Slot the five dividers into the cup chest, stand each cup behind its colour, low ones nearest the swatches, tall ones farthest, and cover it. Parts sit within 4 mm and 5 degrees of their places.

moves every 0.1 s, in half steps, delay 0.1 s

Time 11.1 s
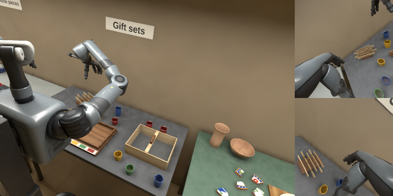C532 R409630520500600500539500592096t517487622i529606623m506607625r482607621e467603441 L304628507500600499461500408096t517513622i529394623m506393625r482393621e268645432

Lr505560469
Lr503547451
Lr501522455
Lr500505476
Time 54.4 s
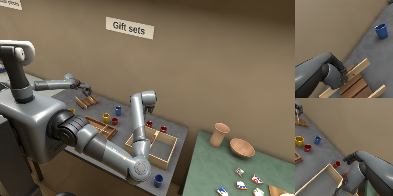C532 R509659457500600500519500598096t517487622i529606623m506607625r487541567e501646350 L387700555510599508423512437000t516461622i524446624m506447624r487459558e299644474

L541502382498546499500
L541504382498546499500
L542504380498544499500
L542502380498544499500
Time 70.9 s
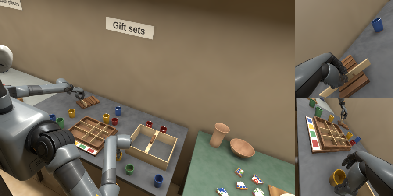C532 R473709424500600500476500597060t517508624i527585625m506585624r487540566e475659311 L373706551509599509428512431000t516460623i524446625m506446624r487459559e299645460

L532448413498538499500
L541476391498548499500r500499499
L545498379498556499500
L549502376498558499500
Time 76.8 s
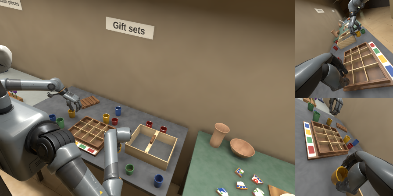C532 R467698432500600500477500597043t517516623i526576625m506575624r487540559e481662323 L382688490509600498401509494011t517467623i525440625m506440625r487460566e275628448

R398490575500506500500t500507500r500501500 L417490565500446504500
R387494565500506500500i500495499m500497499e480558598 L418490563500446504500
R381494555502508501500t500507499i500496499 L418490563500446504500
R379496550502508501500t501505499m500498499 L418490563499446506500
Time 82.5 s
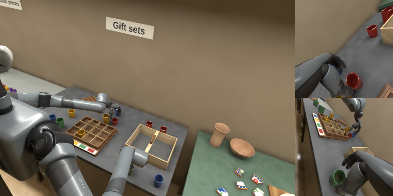C532 R493709401500600500476500597060t517508624i527585625m506585624r487540567e473639297 L454708505500600500438500421060t517491624i527415625m506415625r487460566e352652459

L501522489
L500530491500502500500
L500532496
L501530498
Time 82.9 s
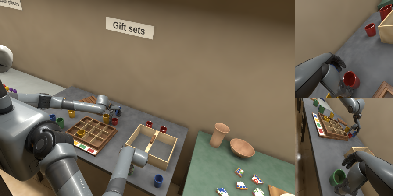C532 R493709401500600500476500597060t517508624i527585625m506585624r487540567e473639297 L454714503500600500437500422060t517491624i527415625m506415625r487460566e353654457

L500524500
L500512500
L500504500
hold
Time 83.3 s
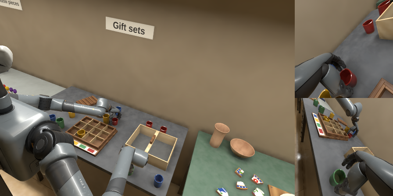C532 R493709401500600500476500597060t517508624i527585625m506585624r487540567e473639297 L454717503500600500437500422060t517491624i527415625m506415625r487460566e353655456

hold
Lt500496500i500503500m500503500
Lt500494500i500505500m500505500
Lm500505500
Lt500495500i500505500m500505500
Lt500496500i500505500m500505500
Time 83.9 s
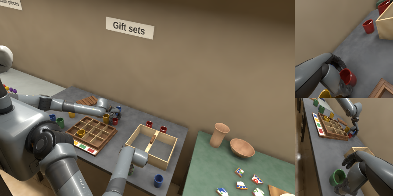C532 R493709401500600500476500597060t517508624i527585625m506585624r487540567e473639297 L454717503500600500437500422050t517486624i527420625m506420625r487460566e353655456

Lt500496500
Lt500492499i500504500m500505499
Lt502478496i499510499m500510497r500500497
L500496500t503470492i499514497m500514495
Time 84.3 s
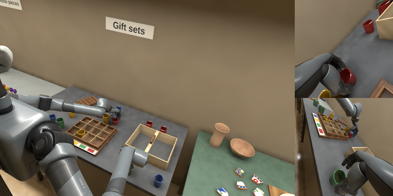C532 R493709401500600500476500597060t517508624i527585625m506585624r487540567e473639297 L454717503500600500437500422044t517484624i526423625m506424625r487460566e353655456

L500482500t502476495i499512498m500511497r500500497
L498462499t502480496r500500497
L498434499t501485497i499509498m500509498r500500497
L496414491t501489498i500506499m500506499r500500497e484470523
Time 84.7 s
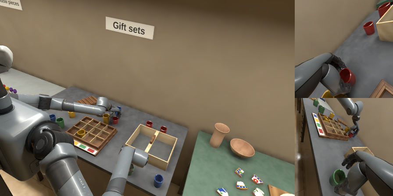C532 R493709401500600500476500597060t517508624i527585625m506585624r487540567e473639297 L454709503500600500438500422042t517482623i526424625m506424624r487460561e352653458

L487414460500504500500t501492499i500505499m500505499r500500497e467478524
L478432425500508500500t501493500i500503500m500504500e452494518
L470464398500510500500t501494500m500503500r500499499
L464488384499512502500r500498500
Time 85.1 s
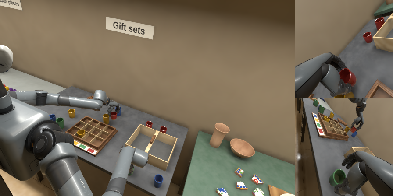C532 R493709401500600500476500597060t517508624i527585625m506585624r487540567e473638297 L450695489501600501434501425044t517484624i526424625m506424625r487460559e342652462

L461502380499514502500t500494499m500503499
L462504379499514502500t500495499i500503500r500500501e460524490
L462506379499514502500t500496499m500502499r500501502e467520490
L464506382499512502500t500495499e474522489
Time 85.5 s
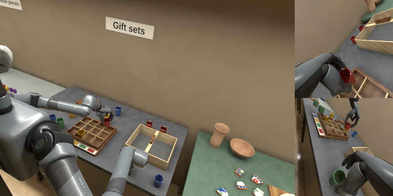C532 R493709401500600500476500597060t517508624i527585625m506585624r487540567e473638297 L442694466501600501428501431044t517484624i526424625m506424625r487458559e333657460

R500500500 L467512395499512502500t501492499m500503499r500500501e482524486
L473520414499510502500t501490499i500504499m500504499r500499499e485522485
L485528447497506501500i500505499m500505499r500499498
L492530476r500499497
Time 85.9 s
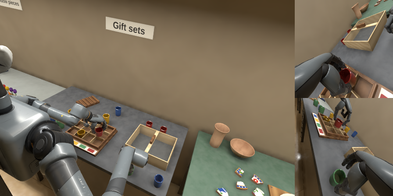C532 R493709401500600500476500597060t517508624i527585625m506585624r487540567e473638297 L436697446500600501422501437043t517483623i526424625m506424625r487458560e330662457

L497520494t501490499
Lr500499498
hold
Lt501491499
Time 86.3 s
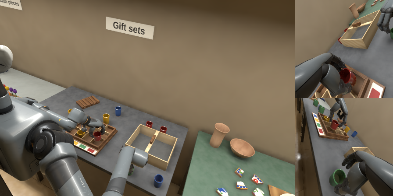C532 R493709401500600500476500597060t517508624i527585625m506585624r487540567e473638297 L435700444500600500422500437043t517483623i526424625m506424625r486457557e329663456

R500502500 L500502500t501492499m500504499
R502512505 L496514495
R504522509 L493530492
R503528506 L495542493t500492499
R501528503 L497546496
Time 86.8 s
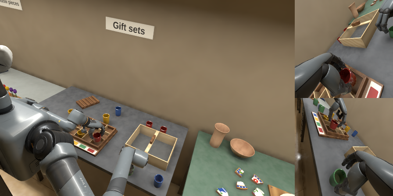C532 R494712402500600500476500597060t517508624i527585625m506585624r487540567e475640299 L434705443500600500422500437043t517484623i526424625m506424625r486457557e328665454

R500516500 L500536500
L498524499
R500500500
L500502500
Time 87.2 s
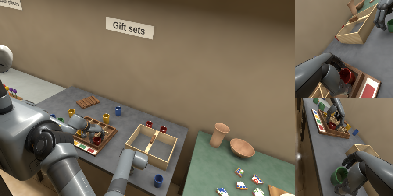C532 R494715402500600500476500597060t517508624i527585625m506585624r487540567e475641299 L434712443500600500422500437043t517484623i526424625m506424625r486457557e327667453

hold
hold
L500500504
L499502506
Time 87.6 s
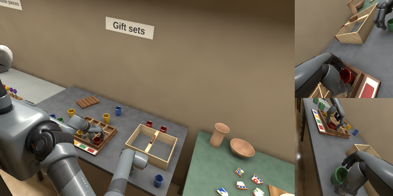C532 R494715402500600500476500597060t517508624i527585625m506585624r487540567e475641299 L434712443500600500422500437043t516484623i526424625m506425624r486457557e327667453

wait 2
Lt501490499
hold
Rt500503500i500497500m500497500 Lt501493500i500503500m500503500
Rt500505500i500495500m500495500 Lt500498500i500501500m500501500
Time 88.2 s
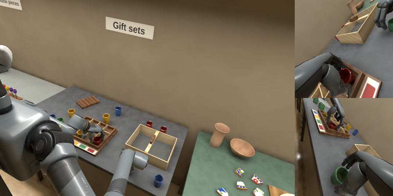C532 R494715402500600500476500597057t517510624i527584625m506584624r487540567e475641299 L434712444500600500422500437043t517484624i526424625m506425624r486457557e327667453

R500502500t500505500m500495500 Lt500501500i500499500m500499500
Rt500505500i500495500m500495500 L501504503t500501500m500498500
Rt500504500i500495500m500495500 Lt500501500i500498500m500497500
Rt500504500m500496500 Lt500502500i500497500m500496501
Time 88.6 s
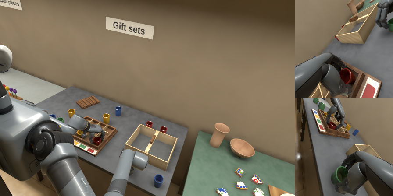C532 R494715402500600500476500597047t517515624i526578625m506578624r487540567e475641299 L434712444500600500422500437046t517486624i526423625m506425624r486457557e327667453

Rt499500500i500499500m500499500 L499500502t500505500i501494500m500491501r500501502
Rt501513498i500494499m500495499r500500499 L499484502t500507500i501493500m500487501r500501505e502490510
Rt502527494i499487498m500489497r500500497 L495466504t500504500m500486501r500503506
Rt503531492i499484497m500486496 L475448514500496500500t500501500m500494500r500502506
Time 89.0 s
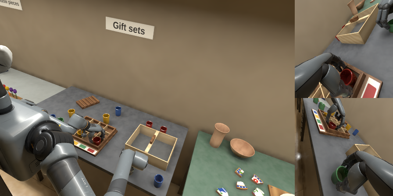C532 R494716402500600500476500597042t517518623i526577625m506575624r487540565e475641299 L434708444500600500422500437061t516492624i527416625m506413625r487459561e327665455

R500496500t503524495i499486498m500490497r500500497 L448442527500492500500m500501500r500501505
R498480499t503520496i499487498r500500497 L419462543500486500500
R497460501t502515498i499490499m500493499r500500497 L400486558500480500500r500500502e404476497
R497432505t502511499i499492499m500495499r500500497 L395496567500478500500m500501500e396468491
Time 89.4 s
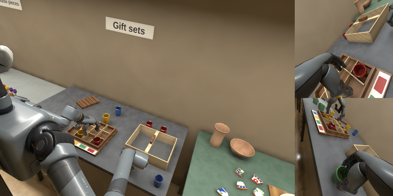C532 R494710402500600500476500597041t516518623i526577625m506574624r487541561e474640298 L415700455501600500431501428061t516492624i527415625m506414625r487460566e311661456

R494414512t502508499i499494499m500496499r500500497 L397498572499480502500m500501500e397462485
R472424540500502500500t502506499i500495499m500498499 L397500572499480502500e401458478
R451446569500506500500t501505500i500496500m500499500r500501498 L392500572500480500500e402450471
R433470589500506500500t501504500r500501500 L389500571500480500500e405440466
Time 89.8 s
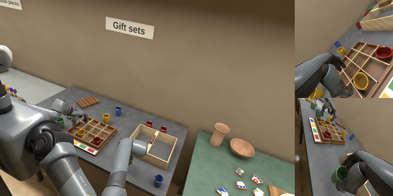C532 R486695413500600500478500598043t517516624i526577625m506575624r487541558e478636301 L392700471500600500442500418060t516492624i527415625m506415625r487460566e289651451

R422490597500506500500t501507500i500495500m500498500 L385500569500480500500e412430461
R417498599500506500500t501507499e555522590 L382500567502480501500e420422458
R411500598502508501500t501506499i500496499e542550596 L382500562500480500500
R403500591502508501500t500505499m500499500r500500501e523576602 L382498558500480500500
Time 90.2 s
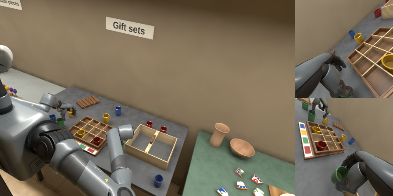C532 R470695432500600499483501599043t517516624i526577625m506574625r487542559e490641320 L370700484500600500453500412060t516492624i527415625m506415625r487460566e271634442

R395500585502506501500t500504500i500497500r500500502 L380498553500480500500
R388500577502506501500t501506500i500496500 L383500547500478500500
R382498567502506501500t501508499i500495499m500498499r500500501 L392504543502478501500
R377498553503506499500t501507499r500500499 L412518535502484501500
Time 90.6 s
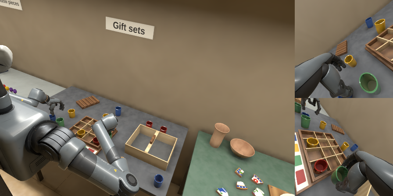C532 R447695448499600499488501599043t517516624i526577625m506575625r487542561e489660344 L345701494500600500468500405060t516492624i527415625m506415625r487460566e263615433

R376500539501506498500t501506499i500496499 L433534524500490500500
R388506520500504500500 L462538512
R407514506502504501500t501509499i500495500m500497500 L487534504
R445524498t501510499i499494500r500501498 L498522499
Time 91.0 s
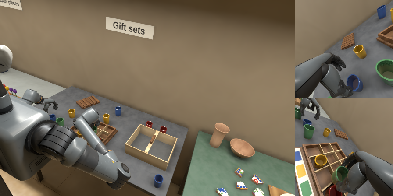C532 R423696454500600500492500600043t517516624i526577625m506574624r487541560e479672361 L336708498500600500472500404060t516492624i527415625m506415625r487460566e262615431

R478526495i499493499m500496499
R495518497i500494499m500497499r500501498
Rt501507499i500495499m500498499 L503498499
R500500500t500506500i500496500m500499500
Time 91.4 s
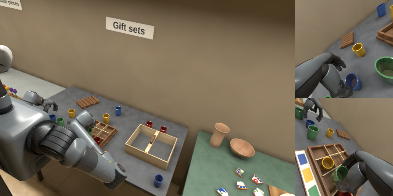C532 R420700453500600500493500600042t517517624i526577625m506574624r486543557e477674361 L336709497500600500472500404060t516492624i527415625m506415625r487460566e263616431

Rt500505500r500499501
R501502498r500499502 L501502498
R502516496t501505499 L502508492
R502530496t501504499i500497499r500500502 L499516488
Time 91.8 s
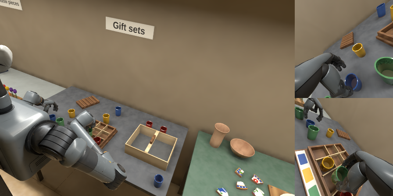C532 R420701453500600500493500600043t517516624i526577625m506575625r487542559e477674360 L336710497500600500472500404060t516492624i527415625m506415625r487460566e262617431

R500540496m500499500r500499502 L500524491
R499544497r500499503 L500528496
R500536500t501507499i500495499m500498499r500500502 L499526497
R500524500t501511499i500494499m500496499r500501499 L500522500
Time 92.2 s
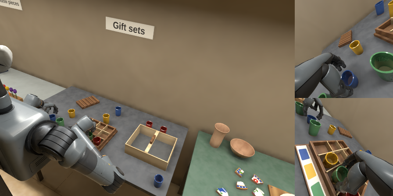C532 R420710453500600500493500600043t517516623i526577624m506575625r487541562e476675357 L336715496500600500472500404060t516492624i527415625m506415625r487460566e262622431

R500510500r500500497 L500512500
Rt501511499i500494500r500500497
Rr500501497
Rr500501498
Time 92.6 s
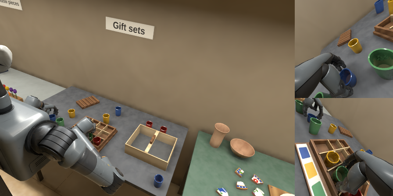C532 R420711453500600501492499600042t517516624i526576625m506574624r487542558e475676356 L336717495500600500472500404060t516492624i527415625m506415625r487460566e262623431

Rt501507499i500495499m500498500 L502500501499500502500t500498500i500503500m500503500
Rt500502500i500499500m500499500r500499501 Lt500492500i500505500m500505500
Rt500499500i500501500m500501500 L500502500t500495500m500505500
Rt500499500i500502500m500502500 L499502502t500496500i500505500m500505500
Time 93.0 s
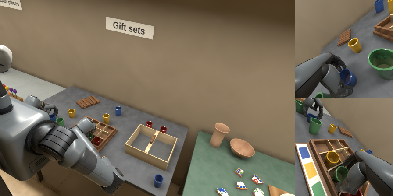C532 R420711453500600501492499600044t517515624i526577625m506573624r487541558e475676356 L336717495500600500472500404051t517487624i527419625m506419625r487460566e262624431

Rt500499500i500502500m500503500 Lt500497500i500505500m500505500
Rt500498500i500503500m500504501 Lt500496500m500504500
R502500501t500495500i501506500m500509501r500500502 Lt501500500i500501500m500501500
R502484501t500494500i501506500m500513501r500499505 Lt501488498i500506499m500505498r500500499
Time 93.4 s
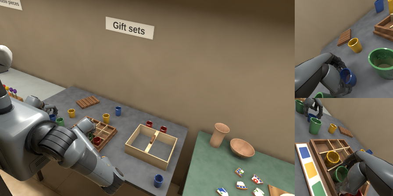C532 R420711453500600501492499600049t517512624i527580625m506575623r487541559e475676356 L336717496500600500472500404045t517485624i526423625m506424625r487460566e262624431

R505464503t500496500m500515501r500499506 Lt502476495i499512498m500511497r500500497
R522442505500502500500m500507500r500499505 Lt502472493i499515497m500512496
R546430506500508500500m500500501r500500503 L500496500t502478496i499512498m500509498r500500497
R582448502499528502500m500497500r500500502e527476487 L501478498t502481496r500500497
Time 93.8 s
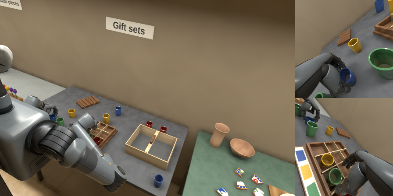C532 R425700454500600501495499600061t517508624i527584625m506588625r487540565e479673358 L336717496500600500472500404041t516482623i526424624m506426624r487460563e262624431

R614474494499550502500 L501456498t502486498i499509499m500507499r500500497
R631492483500554500500 L503426499t502490498i499507499m500505499r500500497
R633498475499550497500 L509404496500502500500t502493499i500506499m500504499r500500497
R629500464499548497500 L539408491500516500500t501495500i500505500m500503500
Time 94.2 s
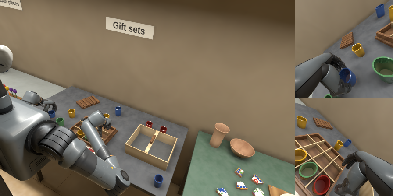C532 R451696451499600500531500595060t517508624i527584625m506585624r487540566e482669347 L337702496500600500472500404042t517483623i526424625m506426624r487460559e263610430

R627500456500546500500 L574426484500530500500t501496500i500504500m500502500r500499499
R622500448500546500500 L601460471500542500500m500501500r500498500
R619500440499546497500e498476434 L616488459499548502500r500499501e514568539
R615500431499550497500e493478435 L622500448499552502500t500496500i500503500r500500502
